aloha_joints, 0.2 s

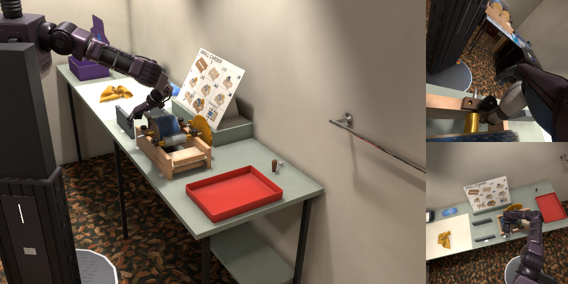R joints 7 67 -37 80 114 -71 -115, 299 -345 134, -2 9 -100, -17 98 9, 68, tips 12 -2 104, 20 79 105, 6 79 105, -8 34 55, -18 33 50. Torso joints 864. Base. Camera -1387 -794 963, 88 7 -47, 8 -100 1
[0.123, 1.177, -0.638, 1.396, 1.995, -1.245, -2.008, 0.85, 0.012, -0.002, 0.104, 0.020, 0.079, 0.105, 0.006, 0.079, 0.105, -0.008, 0.034, 0.055, -0.018, 0.033, 0.050, 0.864, 0.000, 0.000, 0.000]

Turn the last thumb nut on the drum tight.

[0.083, 1.200, -0.634, 1.447, 2.005, -1.206, -1.997, 0.83, 0.012, 0.000, 0.104, 0.020, 0.079, 0.105, 0.006, 0.080, 0.105, -0.008, 0.034, 0.055, -0.018, 0.033, 0.050, 0.864, 0.000, 0.000, 0.000]
